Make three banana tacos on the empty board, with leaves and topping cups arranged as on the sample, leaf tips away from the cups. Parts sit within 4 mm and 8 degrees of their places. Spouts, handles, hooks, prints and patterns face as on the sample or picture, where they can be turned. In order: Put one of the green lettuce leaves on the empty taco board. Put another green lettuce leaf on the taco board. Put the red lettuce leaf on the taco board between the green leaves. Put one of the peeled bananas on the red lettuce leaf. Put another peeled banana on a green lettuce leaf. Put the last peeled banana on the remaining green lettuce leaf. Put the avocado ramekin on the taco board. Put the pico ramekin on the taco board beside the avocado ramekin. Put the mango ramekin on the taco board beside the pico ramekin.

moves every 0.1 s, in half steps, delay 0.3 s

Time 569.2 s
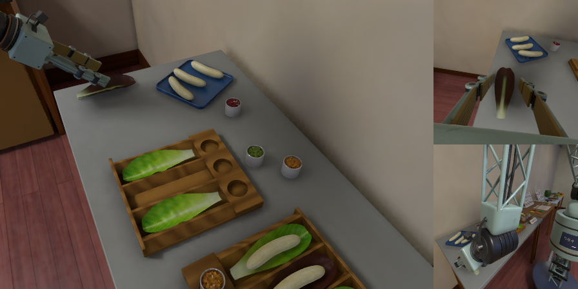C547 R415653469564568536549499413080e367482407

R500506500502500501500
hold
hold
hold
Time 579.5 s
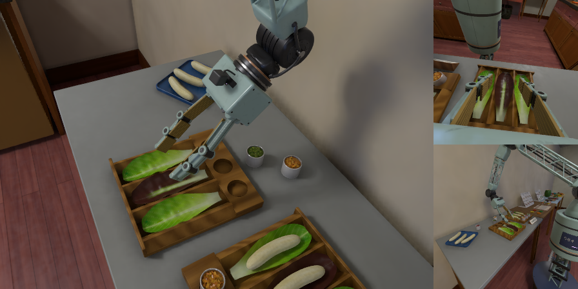C547 R482640374435568467455500589080e493480363

R498500529498512499460
R499500554496522498460
R499502574496534498460
R501502587494540499469
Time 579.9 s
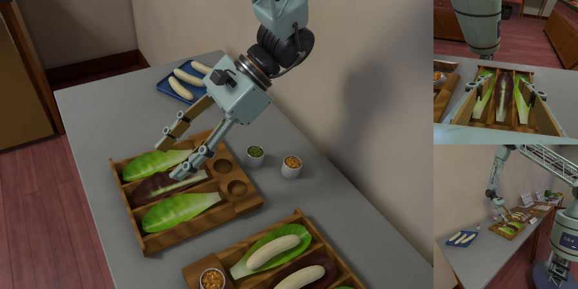C547 R482639375434568467456501590080e493480363

R502502590496542500500
R500502593496542500500
R499502590496542500500
R499502590496542500500
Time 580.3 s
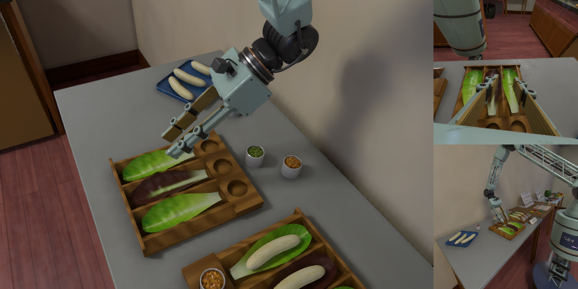C547 R482639388430568478475505597038e494483365

R501502591497542501500
R501502591497544501500
R500502589497544501500
R500502589497544501500
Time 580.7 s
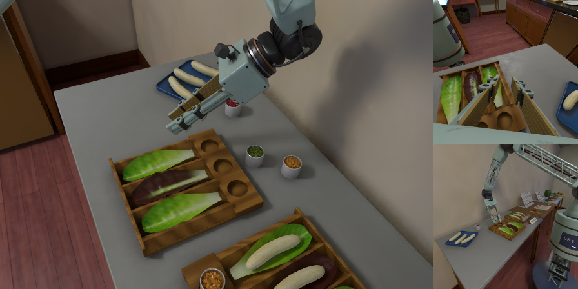C547 R482640407426567494502511599036e495486367

R502502590497542501500
R503504592498544504500
R501502591498544504500
R502504590498544504500
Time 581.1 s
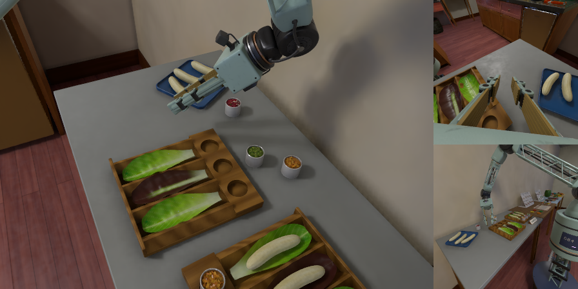C547 R482640425427567511529516594036e494487369

R500506589498542504500
R501514587498542504500
R503522583499542502500
R503526567501536503500
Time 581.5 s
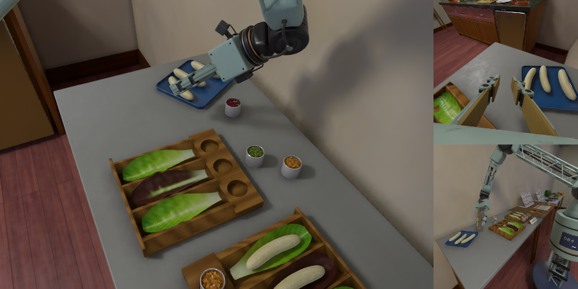C547 R483641444431566529554520582036e492488371

R501526546501528503500
R502520526502520501500
R501512512
R500506504501506498500
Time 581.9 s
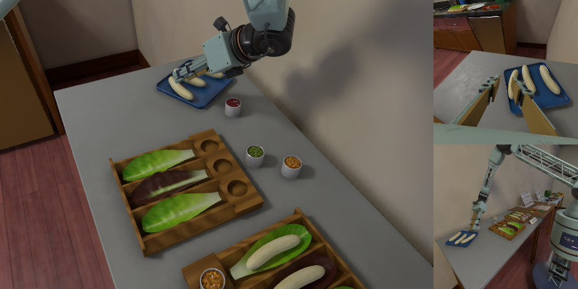C547 R483645460438566544572524565036e490491376

hold
R500500500
hold
hold
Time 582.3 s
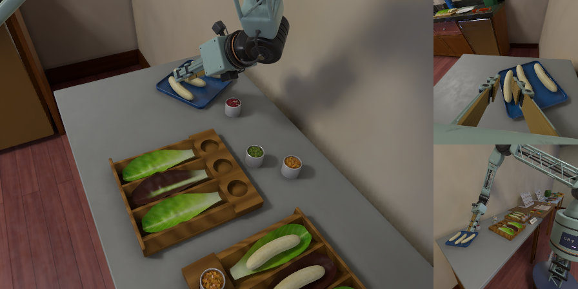C547 R483648464442565549577525558036e489492377

hold
R494508506
R491516513
R481534524
R478546529502500501500
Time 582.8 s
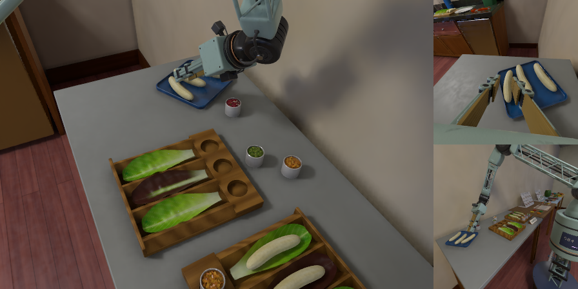C547 R483648464443565550578524558036e489492377

R482548525
R491540513
R498524504
R499514502501502498500
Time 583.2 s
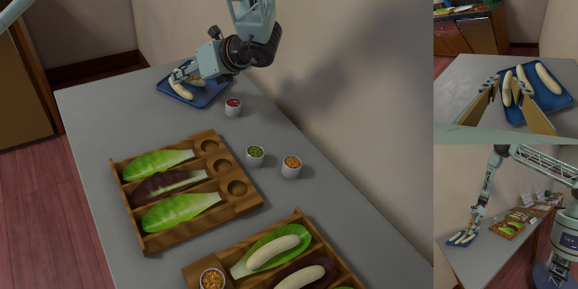C547 R480653468442565549577525558036e489497381

R500506500
hold
hold
R500500500
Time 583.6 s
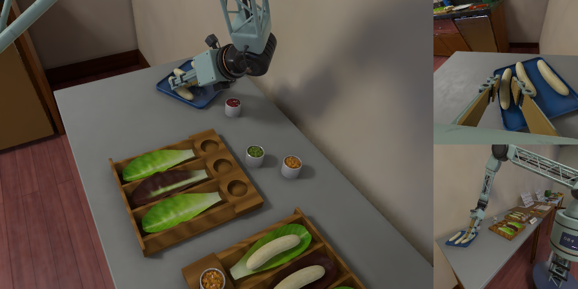C547 R479660470442565550577525558036e489502384

R500500500500500500495
hold
hold
hold
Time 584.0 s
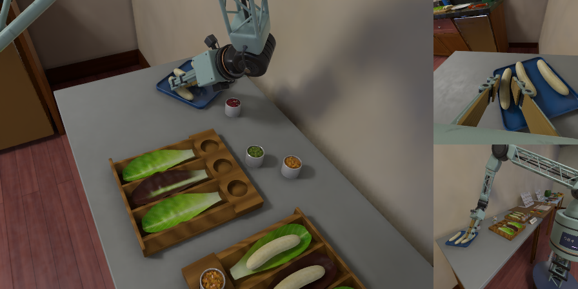C547 R479660470443565550578524558036e489502384

hold
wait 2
R500500500500500500497
hold
hold
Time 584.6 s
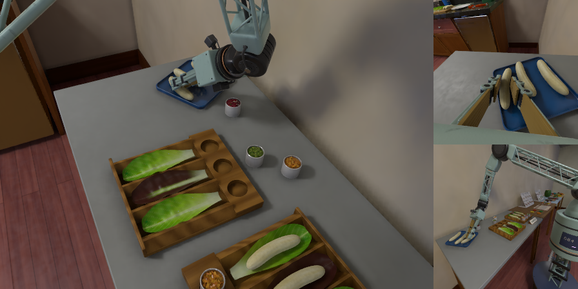C547 R479660470443565550578524558031e489502384

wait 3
R500484500
R499466497
R500434484500494500500
R500416466500486500500
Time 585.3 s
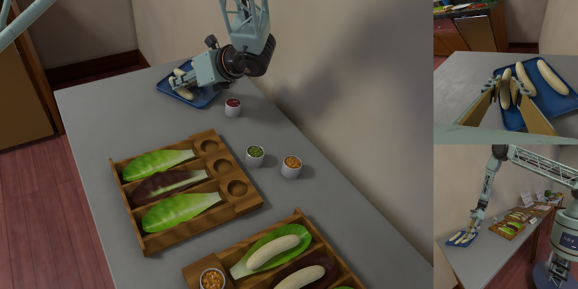C547 R479660470443565550578524558028e489502384

R503426443500474500500
R503454422499464502500
R504484412499458502500
R502492406499458502500
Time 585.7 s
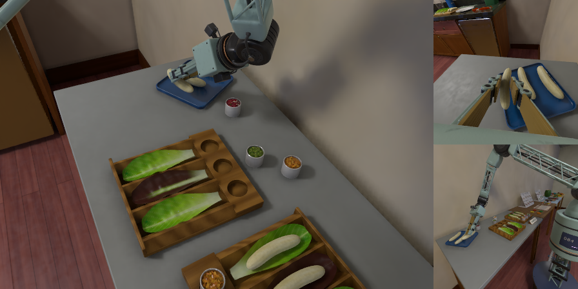C547 R479649466441565548576524561028e487493380

R502498403499458502500
R502500406498458504500
R501500405496456503500
R502500403497456501500
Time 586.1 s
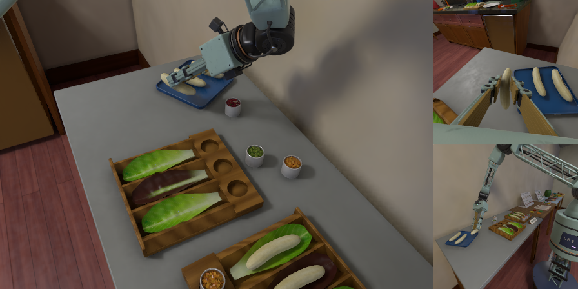C547 R479642449431565532558523578028e490490374

R502502403497456501500
R503502404497458501500
R503502404497458501500
R502500403497456501500
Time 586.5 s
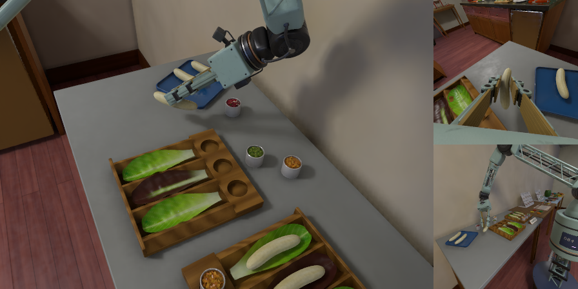C547 R479642430425565512534523591028e493491372

R502500403496456500500
R501502405496456500500
R502500403496456500500
R503500404498456499500
